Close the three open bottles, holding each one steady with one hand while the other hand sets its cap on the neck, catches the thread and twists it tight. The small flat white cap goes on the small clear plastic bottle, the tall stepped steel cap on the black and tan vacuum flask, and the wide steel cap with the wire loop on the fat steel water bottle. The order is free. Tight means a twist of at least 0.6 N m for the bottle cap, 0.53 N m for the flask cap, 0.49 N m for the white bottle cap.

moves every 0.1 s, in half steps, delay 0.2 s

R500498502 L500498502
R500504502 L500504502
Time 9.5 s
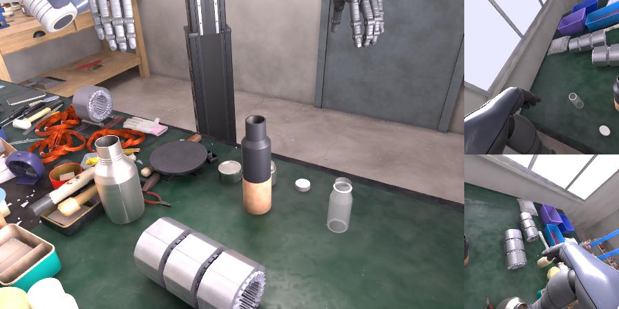C533 R448548436500600500522500402096t515488623i521606624m504606625r487607622l472604602e389544495 L562561459500600500478500598096t515512623i521394624m504394625r487393622l472396602e596555534

R500516504e502516498 L500516504e500516498
R500530504e502532498 L500530504e500532498
R500542502e502544498 L500542502e498544498
R500552502e502550500 L500552500e498550502
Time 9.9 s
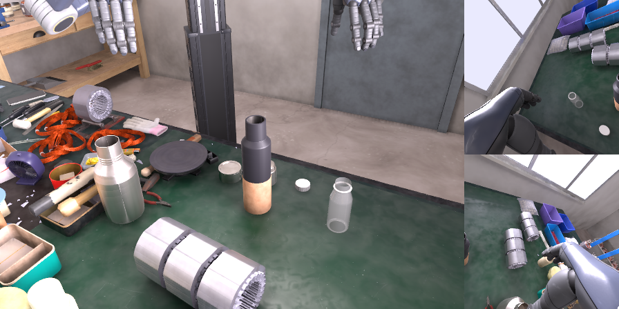C533 R448552436500600500522500402096t515488623i521606624m504606625r487607622l472604602e389548495 L562565459500600500478500598096t515512623i521394624m504394625r487393622l472396602e597559535

R500550502e500550502 L500550502e498550502
R500540502e502542500 L500540504e498542500
R500534504e502536498 L500536504e500536500
R500534504e502536498 L500534504e500536498
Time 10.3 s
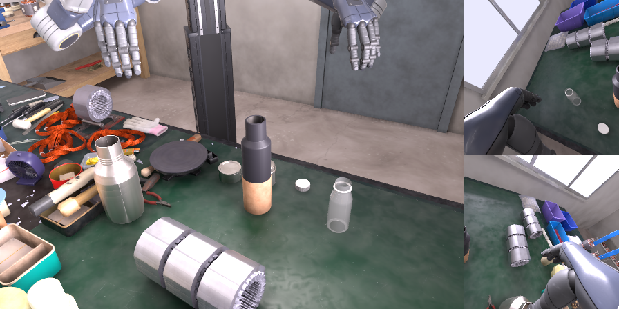C533 R448563436500600500522500402096t515488623i521606624m504606625r487607622l472604602e389558496 L562575459500600500478500598096t515512623i521394624m504394625r487393622l472396602e596569535

R500536502e502538498 L500536502e500538498
R500538502e502540498 L500538502e500540498
R500534502e502538496 L500536502e500538496
R500522502e502528496 L500524502e500528494
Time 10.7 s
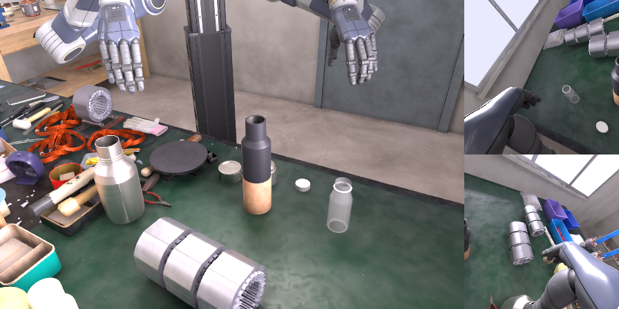C533 R448571436500600500522500402096t515488623i521606624m504606625r487607622l472604602e389567496 L562584459500600500478500598096t515512623i521394624m504394625r487393622l472396602e596578535

R500508502
hold
R500500504
hold
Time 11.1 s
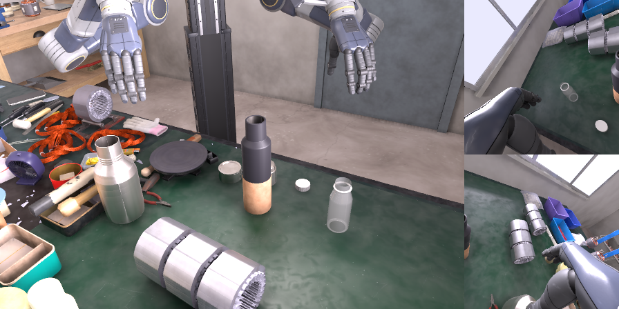C533 R448574436500600500522500402096t515488623i521606624m504606625r487607622l472604602e389570495 L562587459500600500478500598096t515512623i521394624m504394625r487393622l472396602e597581534

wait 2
Lr500503501
Li501500500m501500500r500525500l501510505
Li502500500m502500500r501555484l504540505
Lr502560458l507562484
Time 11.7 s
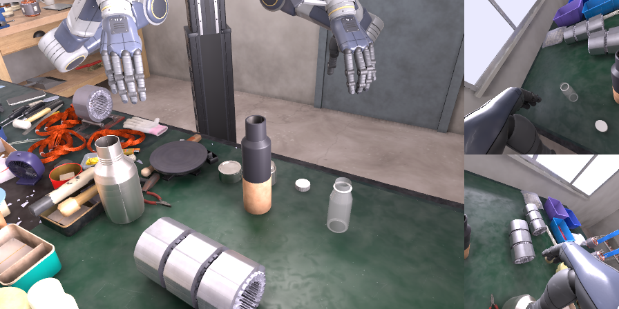C533 R448575436500600500522500402096t515488623i521606624m504606625r487607622l472604602e389570495 L562587459500600500478500598096t515512623i521394624m504394625r488395622l472396602e596581534

Li502500500r502540446l506553458
Ll503526456
hold
Lr501500495l500499490
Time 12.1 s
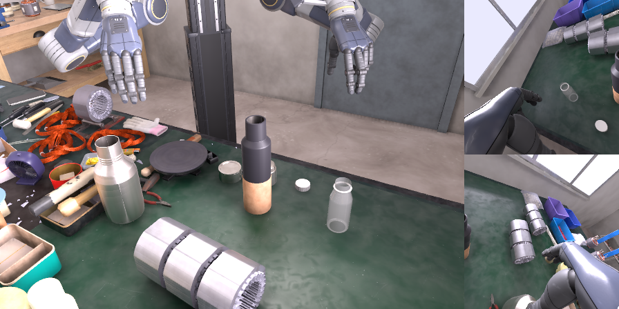C533 R448575436500600500522500402096t515488623i521606624m504606625r487607622l472604602e389570495 L562587459500600500478500598096t515512623i523395624m506394625r489460576l479461578e596581534

R502502502500500498500t500501500r500498500l500498501 L496502502500502500500t500495501i500508501m500505500l501499495
R510512504500502486500t500507502i500496501m500498500 L482516504500512500500t500488501m500512500
R518528504500506472500t500501500i500499500m500499500 L466534503500524500500t500492501i500507501
R526544504501508460500t500501500i500499500m500498500 L448550505500536500500t500494500i500505500m500505500
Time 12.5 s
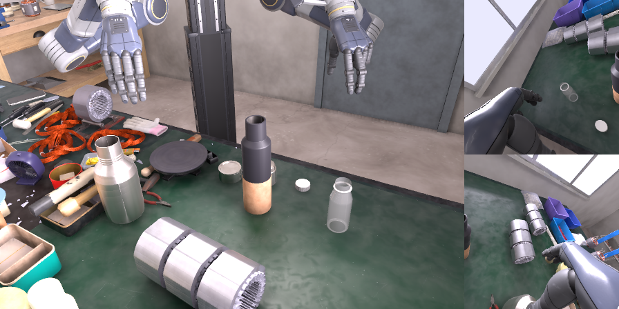C533 R448575436500600500522500402096t515488623i521606624m504606625r487606622l472604602e389571495 L562587459500600500478500598096t515511623i524396625m506395625r490460566l478461561e596581534

R532554505503510450500t500498500i500501500 L436560505500544500500t500496500i500503500m500501500
R536560505503512444500 L428566505498548500500t500487501i500507500m500505500r499499498l500500498
R540564507503512440500e525614564 L426572507498552500500t500495501i500501500m500503500r499500500l500500499
R540566507503512440500e535614579 L426574507500552502500t500502500m500501500
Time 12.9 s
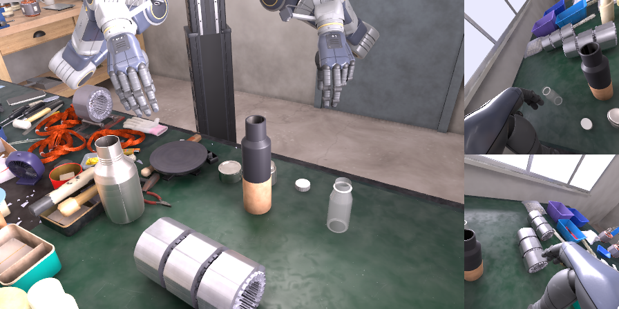C533 R456585437534594501515495401096t515490624i521604625m504604625r487605622l472602603e391594504 L549599459501600500508500600080t515500624i524406626m506405625r491460566l479461560e593592537

R542568507503512440500e553612587 L426572507500552502500l500500501
R544570507503512440500e567606593 L426572507500552500500i500499500r500500501
R544572507503512440500e578592597 L426570505498550500500
R544572507503514440500e584576599 L434564505498546502500
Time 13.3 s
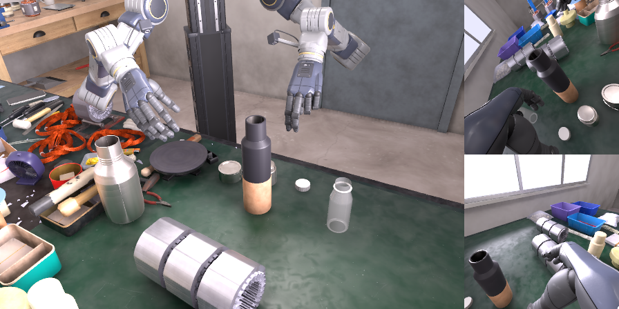C533 R467599438572569498503494400096t515490624i521604625m504604625r487605622l472602603e402618522 L532616460500600500547500588077t515499625i524407626m506407625r490460566l479461559e588599537

R546570509503512442500 L446558505500538502500
R544564509503510446500 L468554503500524500500
R538558507501510456500 L486544502e492512506
R534550503500508474500 L496524502
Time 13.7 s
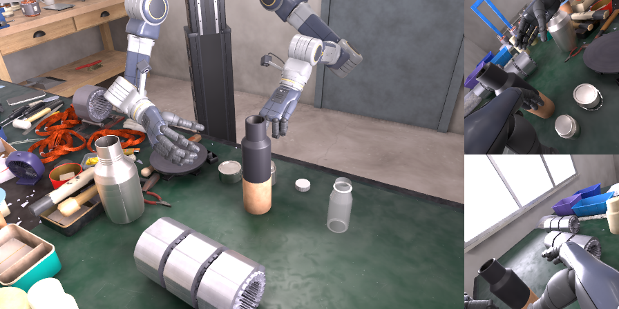C533 R477613438595531491492497400096t515490624i521604625m504604625r487605622l472602603e420631542 L519630461500600500572500569078t515500625i524407626m506407625r490460566l479461560e583604536

R528540500502504488500 L502506502
R516522500
L500498502
hold
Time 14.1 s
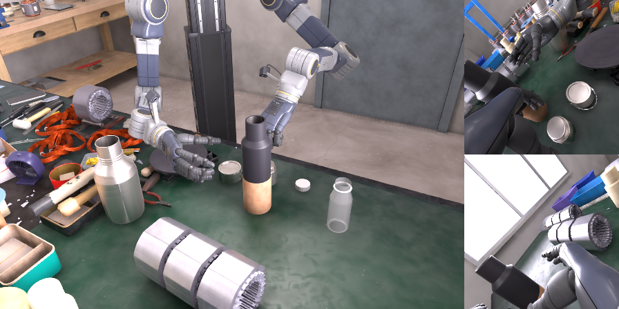C533 R484622438598514487487500401096t515490624i521604625m504604625r487605622l472602603e425632547 L518635461500600500573500568078t515500625i524407626m506407625r490460566l479461560e583605537

hold
hold
L500498502500502500500
R500496504
L500498502
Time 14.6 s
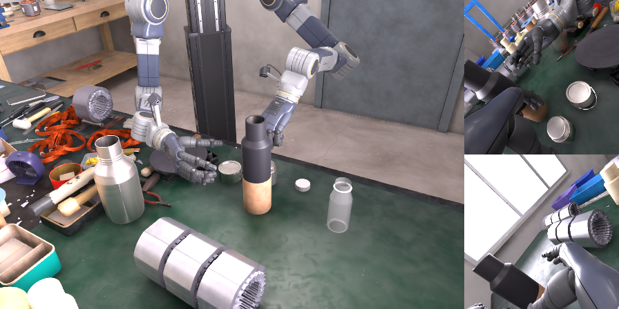C533 R485623438598514487487500401096t515490624i521604625m504604625r487605622l472602603e425632547 L518635461500600500574500568078t515500625i524407626m506407625r490460566l479461560e583604537

hold
hold
L498516502
L498536502
L498554500
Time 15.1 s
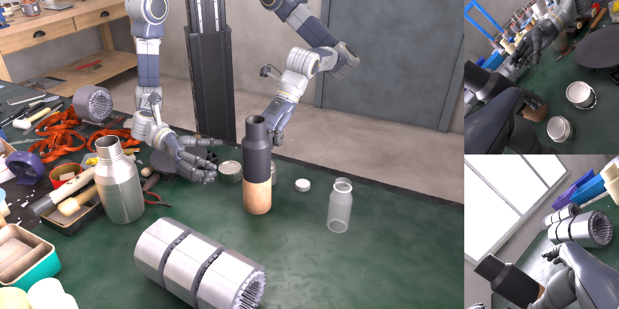C533 R485622438598514487487500401096t515490624i521604625m504604625r487605622l472602603e426632547 L518635461500600500574500567078t515500625i524407626m506407625r490460566l479461560e582605537

L496562500t500496500i500503500m500504500
L496554502i500504500
L498540502t500496500i500508500m500505500
L500522500t500496500i500504500m500505500
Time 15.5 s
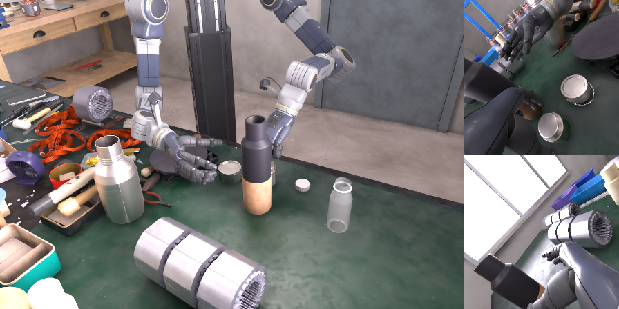C533 R485622438598514487487500401096t515490624i521604625m504604625r487605622l472602603e426632547 L518647461500600500574500567075t515498625i524408626m506408625r490460566l479461560e579610541

Lt500492500i500507500m500509500
Lt500497500i500501500m500502500
Lt500487499i500507499m500506499r500499498l500500498
Lt500496500i500504500m501504500r500499500l500501500
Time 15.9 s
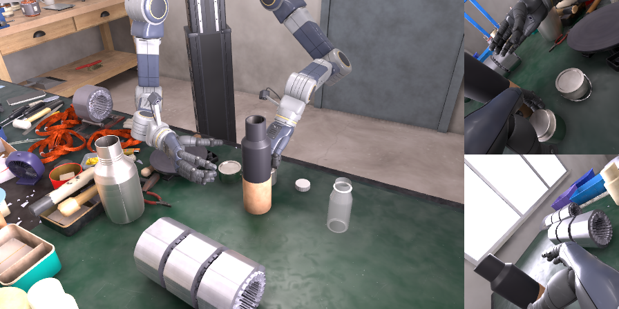C533 R485622438598514487487500401096t515490624i521604625m504604625r487605622l472602603e426632547 L517651461500600500574500567061t515492625i524415626m506416625r490460566l479461560e579611541

Lt500496500i500505500
Lt500494500i500504500m500503500l501500500
Lt501483497i499508499m500507498r500500497l501499498
Lt501477496i499511499m499510498
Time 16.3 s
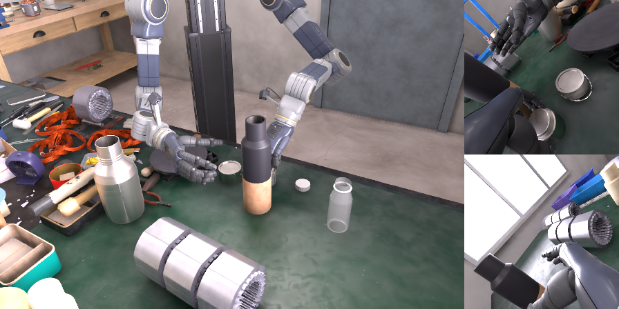C533 R485622438598514487487500401096t515490624i521604625m504604625r487605622l472602603e426632547 L517651461500600500574500567052t515487624i524420625m507420625r490459566l478461559e579611541

L500496502t501483497i499509499m500508498l501500497
L500476502t501487498m500507499r500500497l501500498e508488492
L500450504500498500500t501491499i500507499m500505499l501500498e514480488
L500428512500490500500t500494500i500505500m500504500r500500497l500500498e516480490
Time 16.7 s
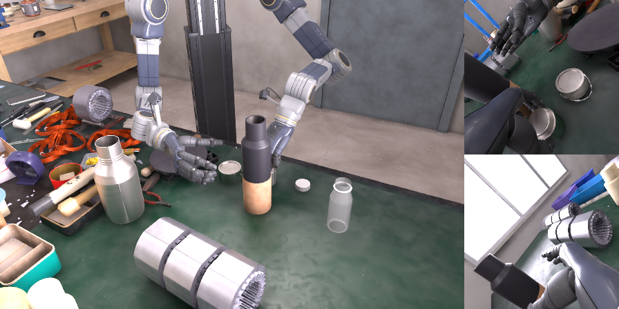C533 R485622438598514487487500401096t515490624i521604625m504604625r487605622l472602603e426632547 L517650461500600500574500567048t515483624i524420625m506421625r490459563l479461557e579610541

R502498502 L502412520500478502500t500495500i500504500m500502500r500500497l500500498e516482492
R516498500 L504402528500468500500t500496500i499503500l500499498
R532500499498500500500 L503398536500462500500t500496500m500501500r500499499l500499499
R548502495 L503398538500458500500t500497500i499502500r500499501l500500501
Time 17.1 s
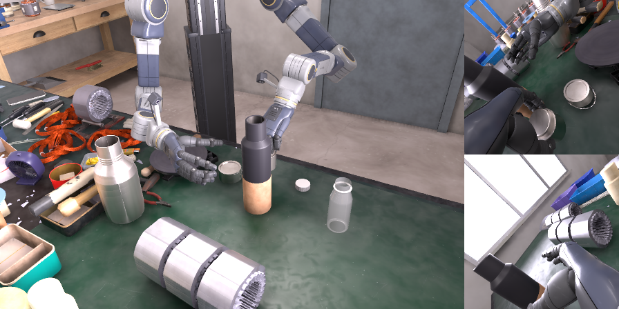C533 R485622438598514487487500401096t515490624i521604625m504604625r487605622l472602603e425632546 L518634463500600500566500576049t515485625i524421626m506422625r490460560l479460554e583606539

R562502493 L503398538502458500500t500497500i500502500r500500502l500500502
R570502491 L503398538502458500500t500498500m500501500r500500503l500501503e505450454
R572504491 L503398536502458500500m501500500r500500503e501440446
R566502493 L501396534502456500500l501500502e493428436
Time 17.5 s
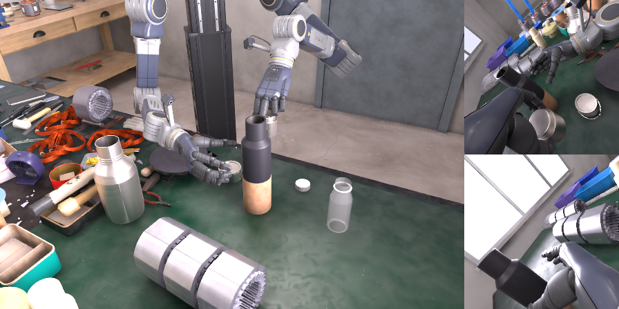C533 R497623437598514487487500401096t515490624i521604625m504604625r487605622l472602603e424631541 L519611471499600500539501592050t515486625i524421626m506421625r490459561l478460555e585599533

R560502495t500505501i500496501m500496500r500496500l500499501 L500398530502452498500i500501500r500500502e499400432
R548502495500500498500m500495500r500495500 L496404512502446498500m500501500e495366432
R536500497t500506500i500492500m500491500r500492500l500496502 L492412490502440498500t501496500i500502500e485352440
R518500498t500504500i500496500m500495500r500495500l501492504 L487428464502438500500t501496499r500500499e471356452
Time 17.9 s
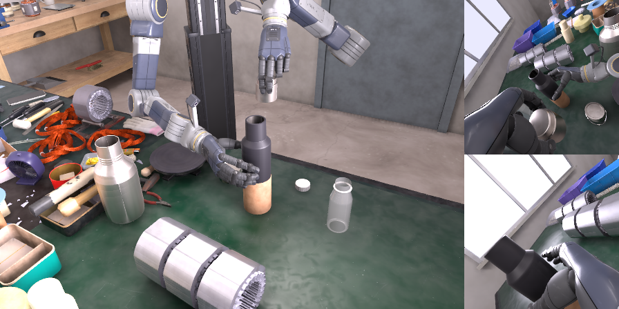C533 R510624435598514487487500401096t515491624i521603625m504603625r488604622l472602603e424630534 L520592477499600500510501600051t515486625i524421626m507421626r490459563l479460557e584585523

Rt500507500i500494499m500492500r500492500l501492504 L483448442500438500500e455372463
Rt500510500i500491500r500490500l500493503 L479468424500438500500e442386471
Rt500511500i500489500m500492500r500492500l500490502 L477482410500438500500t500498500e424402473
Rt500511500i500489500m500489500r500489500 L480492402498440500500e412424475
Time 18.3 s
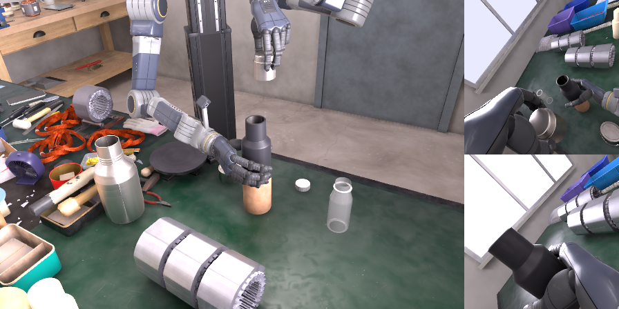C533 R515624434598513487487500401079t515500625i521594626m504594625r488594622l473594607e424629531 L517576468500600500459500591050t515486624i524421626m507421626r490459563l479460557e575549511

Rt500503500i500499500m500498500r500495500 L480496402498444500500r500500501e398458472
Rt500513500i500495500m500496500r500495500l500498500 L481498412498452500500e394488472
Rt501524497i500490499m500495499 L483500424498458500500e396502478
Rt502531494i500484498m500492499l500497501 L487510442498468500500t501497500
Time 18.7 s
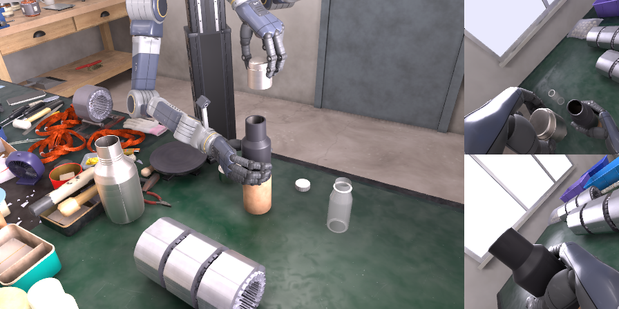C533 R515624434598513487487500401061t516509625i521584626m504586625r488583622l473585609e425629531 L512574446500600501423499564050t515486624i524421626m507421626r490459563l479460557e553538505

L493526464498480498500
Rt500528493i500481497m500490499r500492500l500494501 L496526484498490498500
Ri499481497l501494501 L500514498
Rr500496499
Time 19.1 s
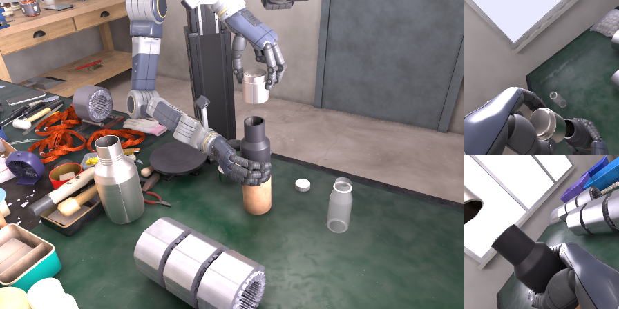C533 R515624434598513487487500401045t517520623i521580625m504579624r488582622l472587609e425629531 L509577435500600500411500546050t516486625i524421626m507421626r490459564l479460557e539540503

Rr500496499l501494501
hold
Lt500498500l500501501
L500502502t500494499i499503499m499502499
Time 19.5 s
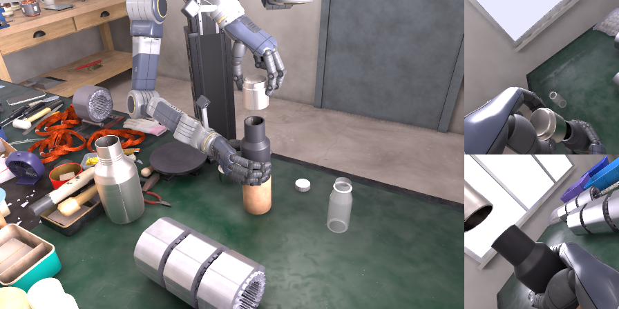C533 R515624434598513487487499401043t517519623i520578624m504576625r487580622l472586609e424629531 L509578435500600500411500546050t516486625i524421626m507421626r490459564l479460557e540541503

L498516500502500500500t501483498i499508499m499507498r500500499l500500499
L496530498504500500500t502472494i498514498m499512497r500500497l500500498
L496536496506500498500t502466491i498518497m500515496
L496532498t502468492r500500497l501499498
L498518502t502469492r500500497l501499498
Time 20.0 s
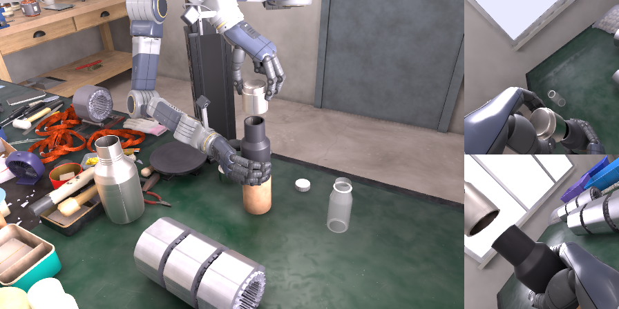C533 R515624434598513487487499401043t517519623i520578624m504576625r487580622l472586609e424629531 L509583434500600502411499546047t516484624i524421626m506422625r490459562l479461556e537544502

Lt502472493i499517497m500514496l501499498
Lt501475494i499514497m500512497r500499497l500500498
Lt501479496i499512498m500510498l500500498
Rt499528493i500484498 Lt501481496i499511498m500508498r499499498l500500498
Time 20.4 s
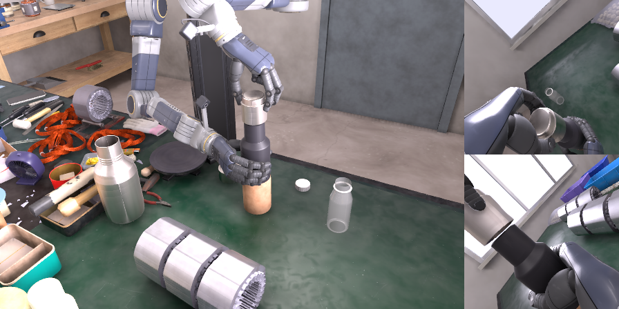C533 R515624434598513487487499401043t517519623i520578624m504576625r487580622l472586609e424629531 L508586434501600503411500546047t516484624i524421625m506423625r490459559l479460554e537545502

Lt501483497i499510499r499499498l500499498
Lt501484497m500507498
Lr500499499
Lt501481497i499511499m500508499
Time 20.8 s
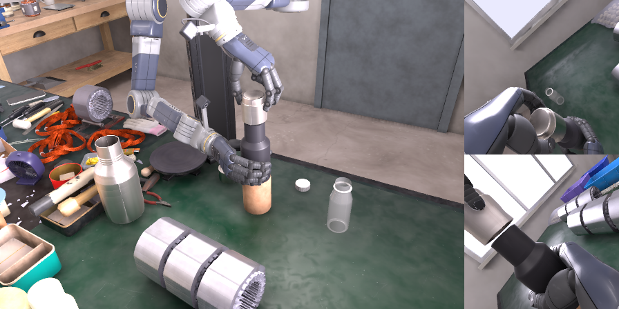C533 R515624434598513487487499401043t516519623i520578624m504576625r487580622l472586609e424629531 L508586434501600503411500546047t515484624i524421625m506422625r490458556l478459551e537545502

Lt501479496i498512498m500509498l500499500
Lt501478496m500510498
hold
L500500504t501479496
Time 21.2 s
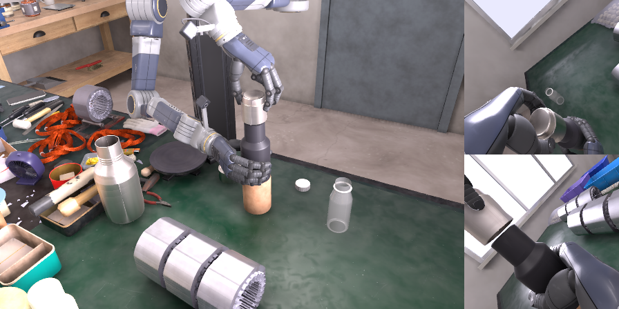C533 R515624434598513487487500401043t516519623i520578624m504576625r487580622l472586609e424629531 L508586434501600503411500546047t515484624i524422625m506423625r490457556l478458551e537545502

L500502506m500509498
L500504506
L502506504
L502508504
L502510504
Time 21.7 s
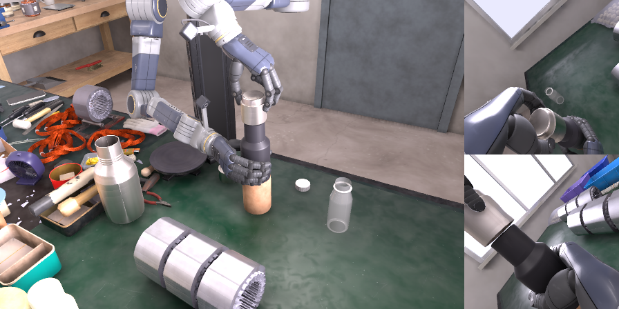C533 R515624434598513487487500401043t516519623i520578624m504576625r487580622l472586609e424629531 L508587434501600503411500546047t515484624i523422625m506423625r490457556l478458551e537546502

Rt498527494m500494498r501496499l501495501 L502510502
L502510502
L502508504
L502508504
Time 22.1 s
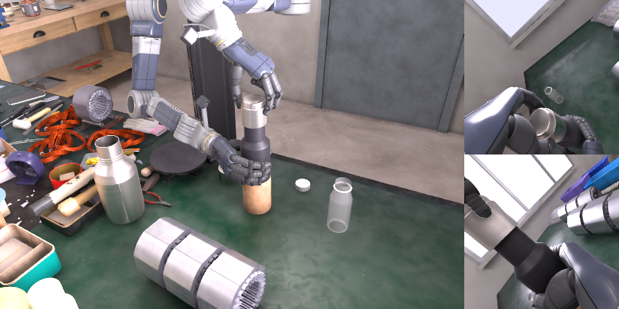C533 R515624434598513487487500401043t516519623i520578624m504576625r487580621l472586609e424629531 L508590434501600503411500546047t515484624i523422625m506423625r490457556l478458551e538547501

L500508502
L500510502
L500510504
L502510504
